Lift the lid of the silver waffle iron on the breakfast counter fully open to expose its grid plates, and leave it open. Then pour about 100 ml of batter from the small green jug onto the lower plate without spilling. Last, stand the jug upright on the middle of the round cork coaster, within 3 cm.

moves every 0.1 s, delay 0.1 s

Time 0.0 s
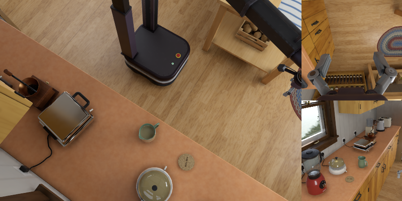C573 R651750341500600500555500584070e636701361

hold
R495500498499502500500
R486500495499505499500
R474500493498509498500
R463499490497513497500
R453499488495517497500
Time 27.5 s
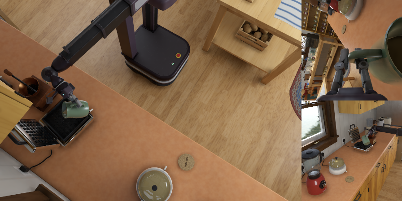C573 R410773329566535433442580485010e394756380

R495493499502500492500
R494493499502500493500
R494492499501500492500
R494492498502500492500
R494493498502500493500
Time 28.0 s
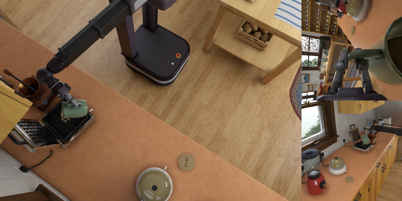C573 R407769328570527434455589488010e389756378

R496495499501500496500
hold
R500499501
R500500501500500500500
hold
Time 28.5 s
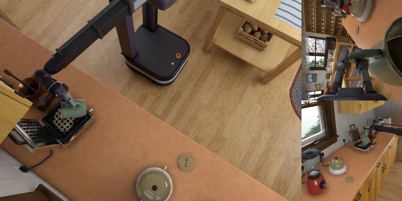C573 R405767328572523435461592490010e387756378

hold
hold
hold
hold
hold
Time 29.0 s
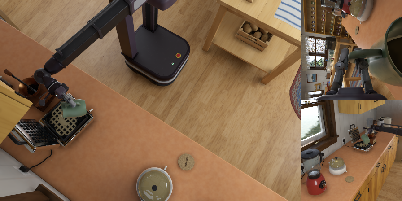C573 R405767328572523435461592490010e386756378

hold
hold
hold
hold
hold
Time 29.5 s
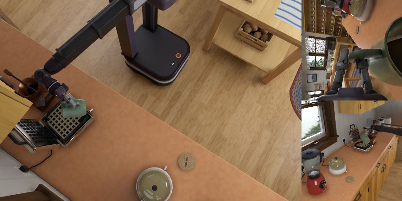C573 R405767328572523435461592490010e387756378

hold
hold
hold
hold
hold
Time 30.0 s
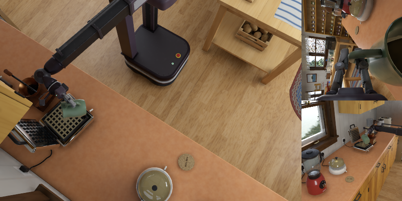C573 R405767328572523435461592490010e387756378

hold
R501499500
hold
hold
hold
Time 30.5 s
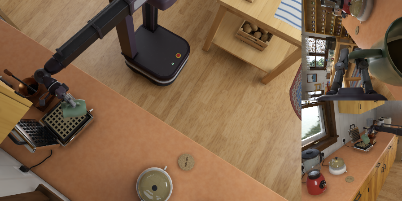C573 R405767328572523435462592490010e387756378

R504504501499500504500
R508508502498500508500
R512512504496500513500
R514515504495500517500
R514516504495500519500
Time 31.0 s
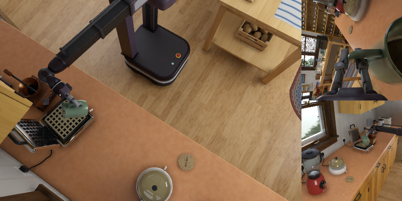C573 R408770328569529434451586487010e391756379

R513515503495500520500
R511514503495500520500
R510513503495500520500
R511512503495500520500
R514510502495500519500
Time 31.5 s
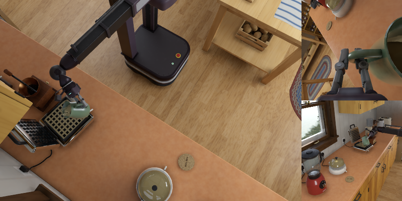C573 R415779330554547430422559480010e403756383

R522509502495500519500
R531508502495500520500
R541507501495500520500
R546505499495499520500
R551503496495499519500
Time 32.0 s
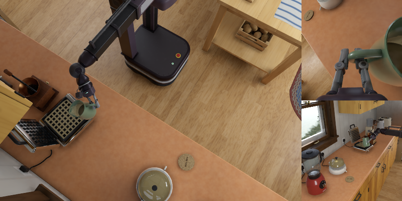C573 R431784330535557425407526475010e424756387

R554502493495499518500
R556501491495499517500
R557500489496499514500
R556499487497499508500
R556499486499498502500
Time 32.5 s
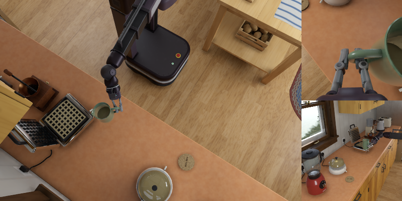C573 R460784325520559422404496473010e457756386

R555500485
R554500483
R555499481499499501500
R554499480
R553499478499498501500
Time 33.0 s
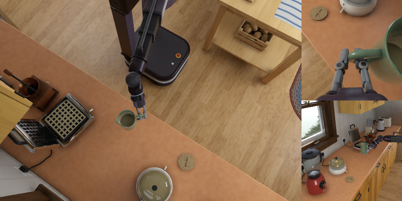C573 R490784315521559422404495471010e483756378

R553499476
R552500475500499500500
R551500474500499500500
R550499473
R550499472499499501500
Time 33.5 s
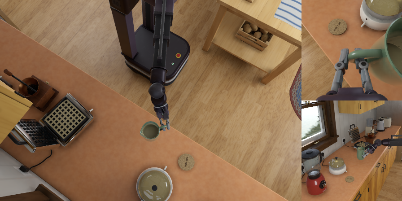C573 R517784301523559422405496469010e506756365

R550499470499498501500
R549499469
R547500468
R547500468500499500500
R542499471
